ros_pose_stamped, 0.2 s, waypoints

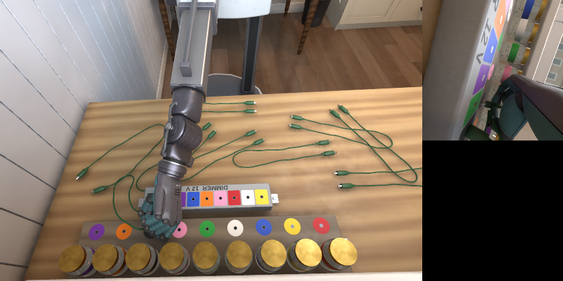R 905 -45 51, 55 -70 -46, 78 62 0, 0, tips 12 37 105, 19 56 103, 7 32 70, -8 28 65, -17 31 56. Base. Camera 1004 143 582, -55 -11 -83, -13 99 -5
pose: {position: {x: 0.9046, y: -0.0451, z: 0.0510}, orientation: {x: 0.372, y: 0.768, z: -0.226, w: 0.469}}
gripper: {position: 0.0000}
thumb: {thumb_x: 0.0122, thumb_y: 0.0373, thumb_z: 0.1048}
index: {index_x: 0.0194, index_y: 0.0562, index_z: 0.1033}
middle: {middle_x: 0.0068, middle_y: 0.0323, middle_z: 0.0701}
ring: {ring_x: -0.0082, ring_y: 0.0284, ring_z: 0.0645}
little: {little_x: -0.0168, little_y: 0.0312, little_z: 0.0563}
base: {forward: 0.0000, left: 0.0000, turn_left: 0.000}

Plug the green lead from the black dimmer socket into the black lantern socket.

pose: {position: {x: 0.9073, y: -0.0457, z: 0.0560}, orientation: {x: 0.371, y: 0.768, z: -0.225, w: 0.471}}
thumb: {thumb_x: 0.0202, thumb_y: 0.0563, thumb_z: 0.0908}
index: {index_x: 0.0234, index_y: 0.0392, index_z: 0.0903}
middle: {middle_x: 0.0069, middle_y: 0.0323, middle_z: 0.0691}
ring: {ring_x: -0.0086, ring_y: 0.0285, ring_z: 0.0630}
little: {little_x: -0.0162, little_y: 0.0312, little_z: 0.0570}
base: {forward: 0.0001, left: 0.0002, turn_left: 0.000}
